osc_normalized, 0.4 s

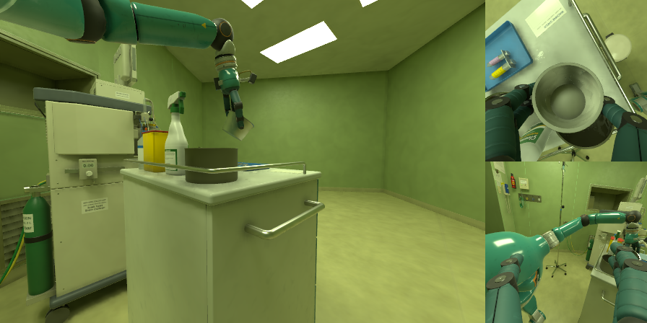R 366 -50 1257, -52 85 -7, 84 52 14, 126, tips 0 -75 146, 12 74 147, -12 74 147. L 547 464 1084, 28 2 -96, -52 -83 -17, 71, tips 0 47 145, 12 -43 146, -12 -40 147. Camera 164 64 999, 71 70 -5, 70 -71 0

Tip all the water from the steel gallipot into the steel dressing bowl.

[0.000, 0.000, 0.000, 0.000, 0.000, 0.000, -1.00, 0.000, 0.000, 0.000, 0.000, 0.000, 0.000, 0.000, 0.000, 0.000, 0.282, -0.087, -0.066, -0.266, -0.332, 0.154, 0.11, 0.000, 0.000, 0.000, 0.000, 0.000, 0.000, 0.000, 0.000, 0.000]
